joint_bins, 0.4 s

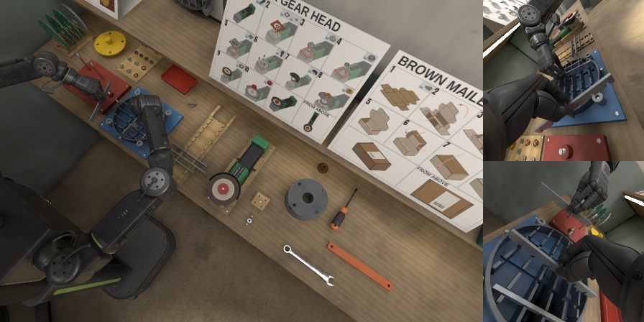R joints 89 13 -90 67 116 -57 -42, 565 80 72, -1 7 -100, 4 100 7, 0, tips 12 33 104, 20 44 106, 5 44 105, -8 35 47, -18 35 43. L joints 105 64 -102 101 120 -55 -38, 515 225 119, 3 -7 -100, -40 91 -7, 0, tips 13 -32 104, 20 -43 105, 5 -44 105, -8 -36 47, -18 -35 43. Torso joints 612. Base. Camera 350 -560 1013, 29 18 -94, 57 -82 2

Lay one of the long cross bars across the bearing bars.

128 127 128 126 128 126 127 0 128 128 128 128 128 128 128 128 128 128 128 128 128 128 128 128 128 128 128 128 128 128 2 128 128 128 128 128 128 128 128 128 128 128 128 128 128 128 128 128 128 128
